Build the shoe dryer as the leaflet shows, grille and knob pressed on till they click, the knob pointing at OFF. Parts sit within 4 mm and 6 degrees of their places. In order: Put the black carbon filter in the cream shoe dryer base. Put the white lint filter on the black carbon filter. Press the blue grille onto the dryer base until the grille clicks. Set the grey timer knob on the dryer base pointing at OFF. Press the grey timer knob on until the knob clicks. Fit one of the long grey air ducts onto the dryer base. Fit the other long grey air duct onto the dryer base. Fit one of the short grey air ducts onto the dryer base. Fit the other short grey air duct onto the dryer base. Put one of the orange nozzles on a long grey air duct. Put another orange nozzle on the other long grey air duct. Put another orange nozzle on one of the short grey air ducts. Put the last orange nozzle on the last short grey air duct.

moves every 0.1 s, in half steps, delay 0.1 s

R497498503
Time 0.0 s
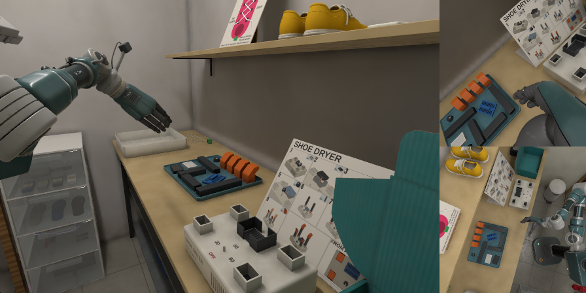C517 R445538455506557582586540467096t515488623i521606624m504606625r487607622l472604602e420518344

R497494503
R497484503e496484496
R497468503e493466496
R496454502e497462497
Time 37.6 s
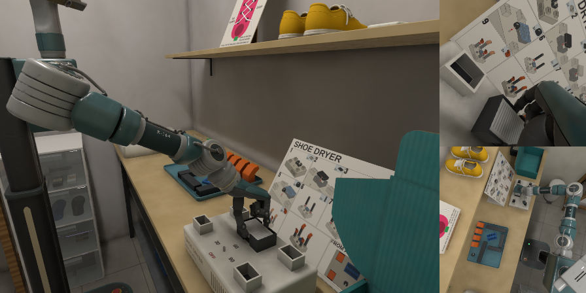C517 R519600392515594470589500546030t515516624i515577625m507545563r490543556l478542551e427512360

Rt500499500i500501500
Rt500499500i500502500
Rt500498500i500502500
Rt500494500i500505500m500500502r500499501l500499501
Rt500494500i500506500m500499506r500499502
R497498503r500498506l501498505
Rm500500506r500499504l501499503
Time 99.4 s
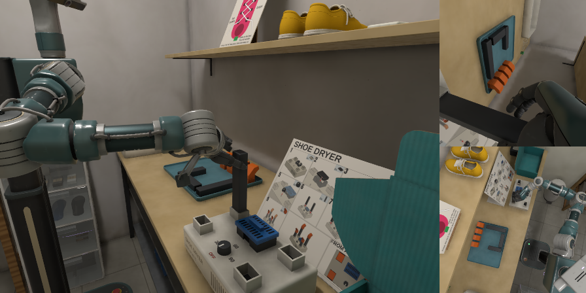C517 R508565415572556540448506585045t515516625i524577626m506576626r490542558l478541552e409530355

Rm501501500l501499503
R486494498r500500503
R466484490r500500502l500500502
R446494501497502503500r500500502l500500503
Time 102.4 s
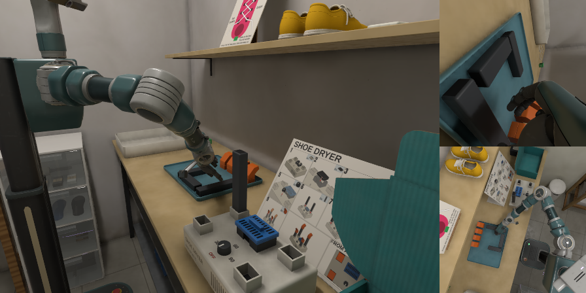C517 R493607493554578532449500586048t515515625i524578626m507579626r490541566l479539560e463517396

hold
hold
hold
R497516503
R499532501
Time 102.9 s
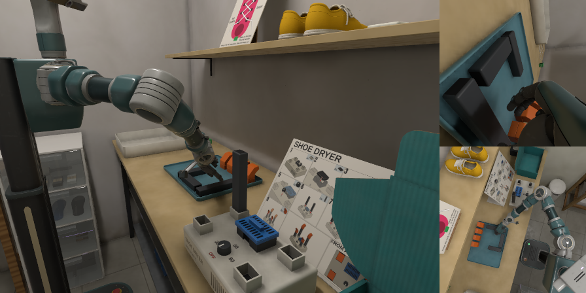C517 R493607492554578532449500586048t515515625i524578626m507579626r490541566l479539560e463517396

R497536500497498500500
R497530500
R496526502500500500500
R497524500
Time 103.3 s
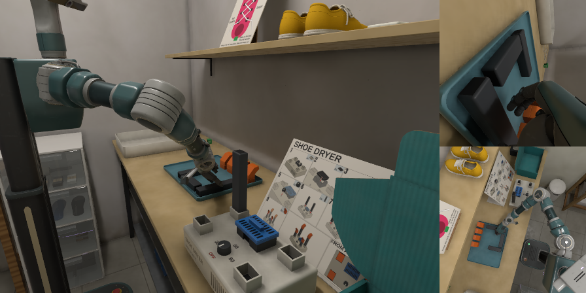C517 R493614492554578532448501585048t515515625i524578626m507579626r490541566l479539560e463523397

R497512500
R497502500
Rt501499500
hold
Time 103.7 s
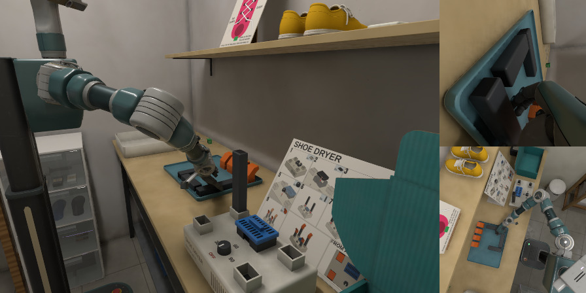C517 R493618492554578532448501586048t514516624i524578626m507579626r490541566l479539560e462527396

Rt501502500i500496500m500497500
Rt501505500i500494500m500494500
Ri500494500
Rt500504500i500493500m500494500
Rt500504500m500495500
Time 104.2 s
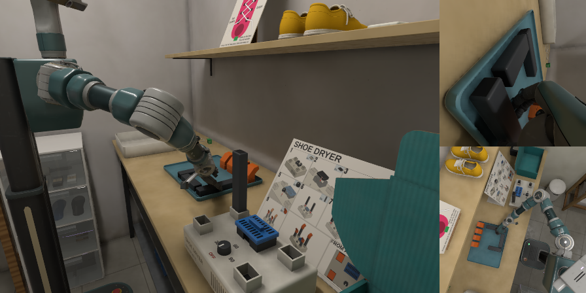C517 R493618492554578532448501586038t515520624i524573626m507573626r490541566l479539560e462527396

Rt500501500i500498500
Rt501518496i499491497m499492497r500500499l500500499
Rt503535488i498482494m499485493r500500497l500500497
R497496503t505545481i497477492m499480491
R497478503t505543482r500500497
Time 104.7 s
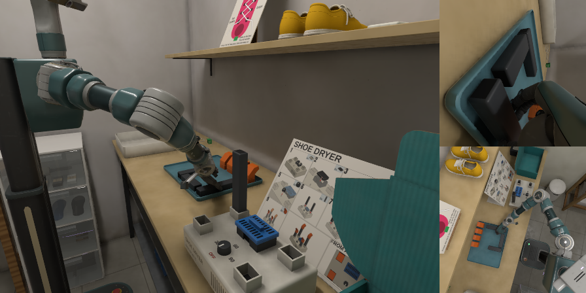C517 R493618492554578532448501586032t515522624i524569625m506569625r490541564l479539558e462527396

R497456503i498477492m499480491r500500497l501501498
R496436502t504539484i498479493m499482492l501501498
R496426502t503533488i498482495m499485494r500500497l501501498
R496432502t503526492i498486496m500488496l500500498
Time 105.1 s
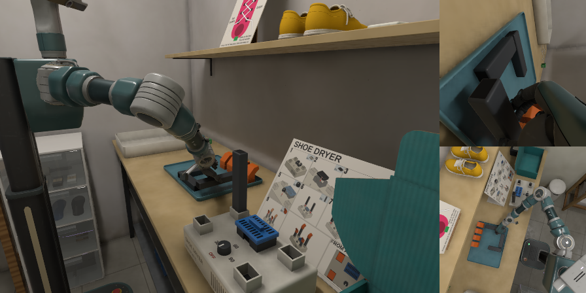C517 R493608492554578532448501586032t515523624i524569625m506569625r490541561l479540555e463519396

R496448502t502519495i499489497m500491497r500501497l500500498
R499472501t501515497i500491498m500493498l500500498
R499490501t501512498i500492499m500495499r500501497l500501498
Ri499493499
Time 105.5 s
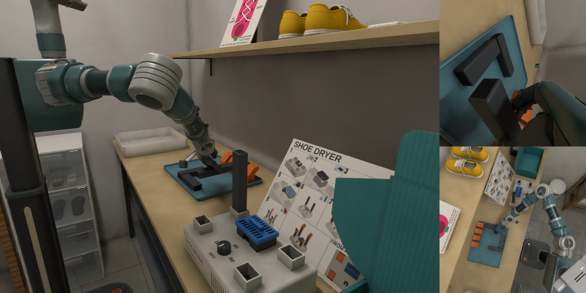C517 R493599492554578532448501586033t515521624i524569625m506569625r490541558l479540553e463509395

Rt501519496i499490498m500492498r500501498l500501499
Rt502521495i498489497m499491497
Rt502522494i499488497m499490497r500501499
R494498503t502521495
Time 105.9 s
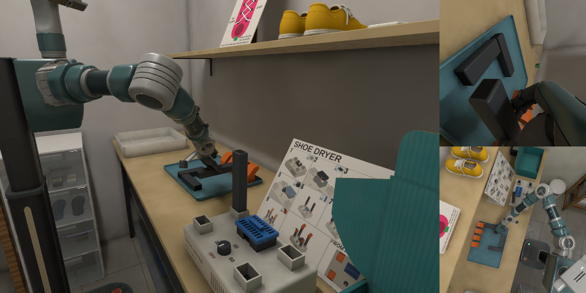C517 R493599492554578532448501586033t515521625i524569626m506570625r490542556l478542551e463509395

hold
hold
hold
R508480483506508503500
R519460463511518505500t501520495i498489497m500491497
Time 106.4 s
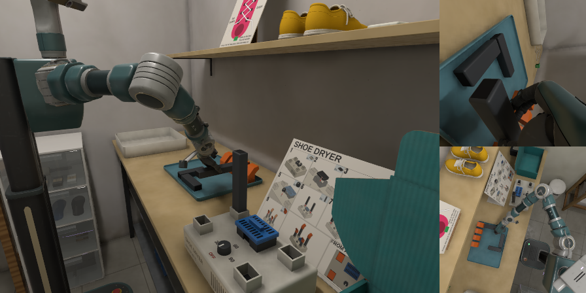C517 R493599492554578532448501586033t515522625i524569626m506569626r490543556l478542551e463509396

R528444444516524510500t501519495
R534436438519528512500e443522421
R537434435519530515500t502520495e442518428
R537432438519530515500t502524494i499488497m500490496e445508439
